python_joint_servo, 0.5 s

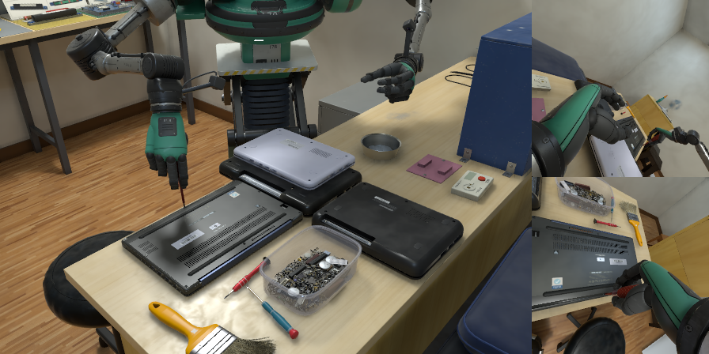R joints 49 51 -45 106 44 -79 38, 531 -234 88, -16 -5 -99, 99 4 -17, 10, tips 15 33 124, 23 58 126, 6 56 125, -10 43 56, -22 42 51. L joints -66 59 31 138 41 22 95, 363 211 207, 37 -93 -2, -93 -36 -3, 42, tips 15 -18 124, 23 -75 126, 6 -75 125, -10 -40 66, -21 -39 60. Torso joints 228. Base. Camera 1373 -137 584, -85 8 -51, 11 99 -2
right.servo_j([0.850, 0.892, -0.787, 1.849, 0.773, -1.386, 0.656])
right.gripper.move(0.010)
right.move_thumb(0.015, 0.033, 0.124)
right.move_index(0.023, 0.058, 0.126)
right.move_middle(0.006, 0.056, 0.125)
right.move_ring(-0.010, 0.043, 0.056)
right.move_little(-0.022, 0.042, 0.051)
left.servo_j([-1.155, 1.022, 0.546, 2.401, 0.717, 0.387, 1.654])
left.gripper.move(0.042)
left.move_thumb(0.015, -0.018, 0.124)
left.move_index(0.023, -0.075, 0.126)
left.move_middle(0.006, -0.075, 0.125)
left.move_ring(-0.010, -0.040, 0.066)
left.move_little(-0.021, -0.039, 0.060)
torso.move(0.228)
base.move(0.000, 0.000, 0.000)

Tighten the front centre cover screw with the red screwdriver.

right.servo_j([0.855, 0.720, -0.779, 1.803, 0.506, -1.773, 1.327])
right.gripper.move(0.001)
right.move_thumb(0.018, 0.049, 0.119)
right.move_index(0.022, 0.049, 0.122)
right.move_middle(0.006, 0.052, 0.123)
right.move_ring(-0.010, 0.044, 0.056)
right.move_little(-0.021, 0.042, 0.050)
left.servo_j([-1.154, 1.022, 0.546, 2.401, 0.718, 0.385, 1.653])
left.move_thumb(0.015, -0.018, 0.125)
left.move_ring(-0.010, -0.041, 0.066)
